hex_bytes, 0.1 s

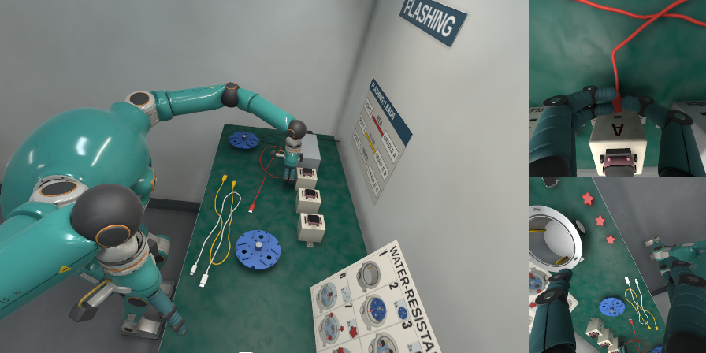R -155 491 207, -1 100 0, -89 0 46, 126, tips 0 -75 146, 12 74 147, -12 74 147. L 173 738 847, 3 100 1, 13 -1 99, 6, tips 0 12 129, 12 -10 129, -12 -12 131. Base. Camera 769, 7 65 75, 99 -10 0

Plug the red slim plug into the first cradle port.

8008008008008008000008008008008008008008008008007EB7FD800800800800FFF800800800800800800800800800800800800
